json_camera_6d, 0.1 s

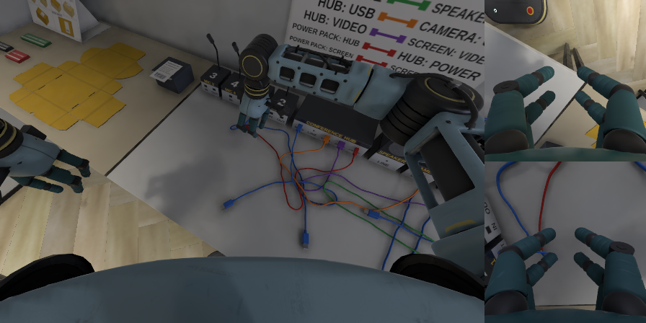R 34 -106 589, -1 50 87, -53 74 -43, 22, tips 18 -19 131, 19 19 131, -19 19 131, -19 -19 131. L -368 41 411, 0 50 87, -100 0 0, 27, tips 18 22 131, 19 -21 131, -19 -21 131, -19 21 131. Base. Head 0 60. Camera 568, 0 -50 -87
{"right": {"position": [0.034, -0.106, 0.589], "rotation": [0.851, 0.459, -0.256, -0.526, 0.736, -0.426], "gripper": 0.022, "thumb": [0.018, -0.019, 0.131], "index": [0.019, 0.019, 0.131], "middle": [-0.019, 0.019, 0.131], "ring": [-0.019, -0.019, 0.131]}, "left": {"position": [-0.368, 0.041, 0.411], "rotation": [0.000, 0.867, -0.499, -1.000, 0.000, 0.000], "gripper": 0.027, "thumb": [0.018, 0.022, 0.131], "index": [0.019, -0.021, 0.131], "middle": [-0.019, -0.021, 0.131], "ring": [-0.019, 0.021, 0.131]}, "base": [0.000, 0.000, 0.000], "head": [-0.001, 1.049]}

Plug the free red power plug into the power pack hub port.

{"right": {"position": [0.033, -0.107, 0.591], "rotation": [0.850, 0.459, -0.258, -0.526, 0.735, -0.428], "gripper": 0.023, "thumb": [0.018, -0.019, 0.131], "index": [0.019, 0.019, 0.131], "middle": [-0.019, 0.020, 0.131], "ring": [-0.019, -0.020, 0.131]}, "left": {"position": [-0.368, 0.039, 0.412], "rotation": [0.000, 0.865, -0.501, -1.000, 0.001, 0.000], "gripper": 0.027, "thumb": [0.018, 0.022, 0.131], "index": [0.019, -0.021, 0.131], "middle": [-0.019, -0.022, 0.131], "ring": [-0.019, 0.022, 0.131]}, "base": [0.016, 0.003, -0.027], "head": [-0.001, 1.047]}
